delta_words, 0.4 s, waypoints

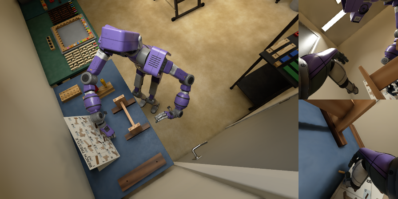R -393 1269 191, -19 95 -26, 80 0 -59, 8, tips 17 31 106, 18 64 108, 7 43 74, -10 40 66. L -14 1179 291, -85 -1 -52, 2 100 -5, 87, tips 15 4 124, 21 -98 125, 4 -98 125, -12 -98 122. Base. Camera 2111, -6 93 36, 100 6 0

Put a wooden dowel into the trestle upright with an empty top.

R left 4 down 46 near 14 tipaway 2 tipright 1i500500500m500500501r500500500 L right 0 open 1t500500500m500500500r500500500 B500500500
